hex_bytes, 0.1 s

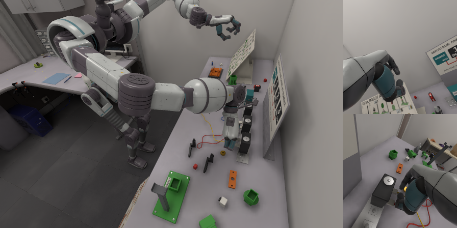R 226 683 491, 11 99 -2, -42 3 -91, 3, tips 24 41 133, 27 75 135, 9 54 93. L 341 363 1057, 56 82 -14, -79 58 20, 8, tips 24 -38 133, 26 -78 135, 8 -54 93. Base. Camera 1483, -7 67 74, 99 11 0

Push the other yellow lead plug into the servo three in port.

7D17F973B800800800F8A800800800800800800800800800800800800800800800EF9800800800800800800800800800800800800
